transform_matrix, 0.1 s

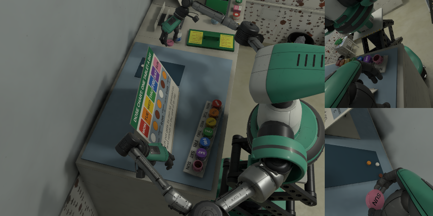R 588 -488 100, 1 -1 -100, 68 73 0, 38, tips 15 19 125, 24 72 126, 6 72 125, -10 41 57, -22 42 52. L 452 250 122, -1 0 -100, 86 51 -1, 50, tips 15 -14 124, 24 -79 125, 6 -79 125, -10 -40 66, -22 -39 59. Base. Camera 335 755 1172, 13 -59 -79, -97 -25 2
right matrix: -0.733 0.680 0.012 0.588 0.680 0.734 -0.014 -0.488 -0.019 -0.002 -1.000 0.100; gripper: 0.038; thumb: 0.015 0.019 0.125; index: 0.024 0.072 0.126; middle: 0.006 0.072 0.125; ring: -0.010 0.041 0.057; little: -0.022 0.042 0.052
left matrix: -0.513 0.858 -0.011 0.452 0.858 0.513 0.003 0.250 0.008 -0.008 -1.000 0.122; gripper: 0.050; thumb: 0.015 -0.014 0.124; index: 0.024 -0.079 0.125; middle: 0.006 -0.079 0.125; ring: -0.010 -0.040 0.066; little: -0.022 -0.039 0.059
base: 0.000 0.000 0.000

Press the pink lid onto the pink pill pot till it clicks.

right matrix: -0.805 0.592 0.022 0.569 0.592 0.806 -0.022 -0.443 -0.031 -0.005 -1.000 0.121; gripper: 0.022; thumb: 0.015 0.026 0.124; index: 0.024 0.069 0.125; middle: 0.006 0.069 0.124; ring: -0.011 0.043 0.056; little: -0.021 0.042 0.051
left little: -0.021 -0.039 0.059
